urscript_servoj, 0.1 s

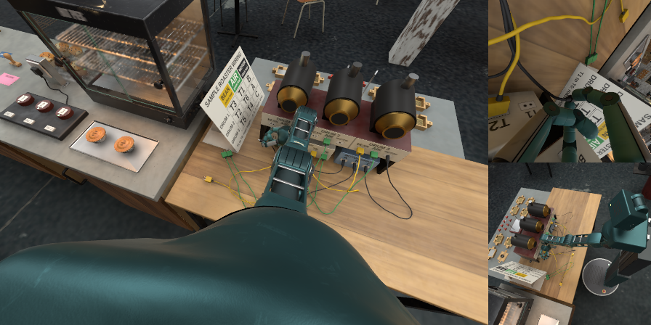R joints 2 49 31 7 -80 -91, 617 101 100, 3 72 -69, 3 69 72, 20, tips 0 29 104, 12 7 149, -11 6 148. Torso joints 815. Base. Head 19 60. Camera 93 22 832, 47 16 -87, 33 -94 0
servoj([0.0323, 0.8496, 0.5471, 0.1135, -1.3928, -1.5821])
rq_move(220)
set_thumb([0.000, 0.029, 0.104])
set_index([0.012, 0.007, 0.149])
set_middle([-0.011, 0.006, 0.148])
set_torso([0.815])
set_base([0.000, 0.000, 0.0000])
set_head([0.3339, 1.0519])

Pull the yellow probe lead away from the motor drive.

servoj([0.0323, 0.8505, 0.5435, 0.1133, -1.3896, -1.5824])
rq_move(246)
set_index([-0.002, -0.002, 0.139])
set_middle([0.003, -0.002, 0.139])
set_torso([0.819])
